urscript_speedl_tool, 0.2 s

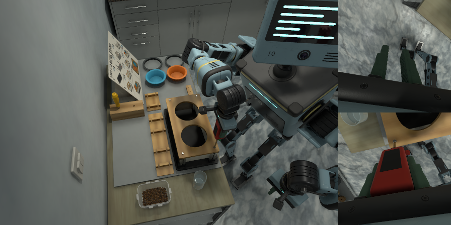R 195 740 447, 1 100 0, -18 0 98, 42. L 370 806 206, 0 100 0, -52 0 85, 22. Base. Camera 1858, -1 81 59, 100 2 0

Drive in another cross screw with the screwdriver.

speedl(in_tool([-0.001, 0.002, 0.020, 0.00, 0.00, 0.00]), a=5) # right
rq_move(181) # right
speedl(in_tool([0.000, 0.000, 0.000, 0.00, 0.00, 0.00]), a=5) # left
rq_move(205) # left
set_base([0.000, 0.000, 0.00])
